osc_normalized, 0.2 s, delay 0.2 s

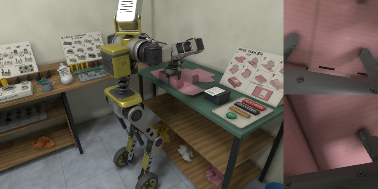R 418 -7 14, 3 0 -100, 99 -12 3, 96. L 507 73 22, -2 -12 -99, -99 12 1, 110. Base. Camera -533 -935 642, 49 72 -48, 81 -59 -6

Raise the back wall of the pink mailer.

[-0.005, 0.002, -0.003, -0.004, -0.005, -0.002, -0.75, 0.134, 0.158, 0.015, 0.060, -0.004, 0.001, -1.00, 0.000, 0.000, 0.000]
